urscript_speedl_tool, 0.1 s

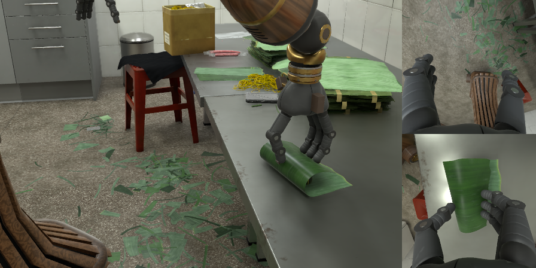R 181 381 795, -1 100 -1, 93 2 37, 50, tips 0 -36 145, 23 31 146, 0 31 146, -23 31 146. L -332 223 1503, 0 100 0, 82 0 -57, 126, tips 0 76 145, 23 -74 147, 0 -74 147, -23 -74 147. Camera 1010, -1 39 92, 100 1 0

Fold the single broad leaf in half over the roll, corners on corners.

speedl(in_tool([-0.002, 0.020, 0.025, 0.00, 0.00, 0.00]), a=5) # right
rq_move(161) # right
set_thumb([0.000, 0.011, 0.000]) # right
set_index([0.000, 0.000, 0.000]) # right
set_middle([0.000, 0.000, 0.000]) # right
set_ring([0.000, 0.009, 0.000]) # right
speedl(in_tool([0.000, 0.000, 0.000, 0.00, 0.00, 0.00]), a=5) # left
rq_move(0) # left
set_thumb([0.000, 0.000, 0.000]) # left
set_index([0.000, 0.000, 0.000]) # left
set_middle([0.000, 0.000, 0.000]) # left
set_ring([0.000, 0.000, 0.000]) # left
